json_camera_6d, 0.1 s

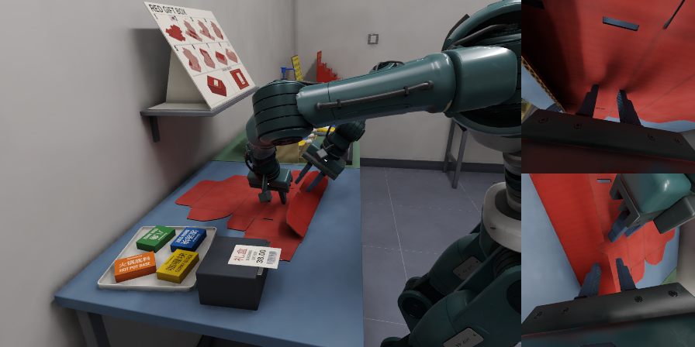R 126 30 956, -50 71 50, -80 -60 5, 29. L 46 72 962, 22 61 76, -92 -12 36, 34. Base. Camera 453, -4 -92 -38
{"right": {"position": [0.126, 0.030, 0.956], "rotation": [-0.338, 0.372, -0.865, -0.797, -0.601, 0.053], "gripper": 0.029}, "left": {"position": [0.046, 0.072, 0.962], "rotation": [-0.312, 0.784, -0.536, -0.925, -0.121, 0.361], "gripper": 0.034}, "base": [0.000, 0.000, 0.000]}

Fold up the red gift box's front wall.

{"right": {"position": [0.131, 0.021, 0.951], "rotation": [-0.338, 0.375, -0.863, -0.857, -0.501, 0.118], "gripper": 0.028}, "left": {"position": [0.050, 0.082, 0.964], "rotation": [-0.315, 0.778, -0.544, -0.923, -0.116, 0.367], "gripper": 0.035}, "base": [0.000, 0.000, 0.000]}
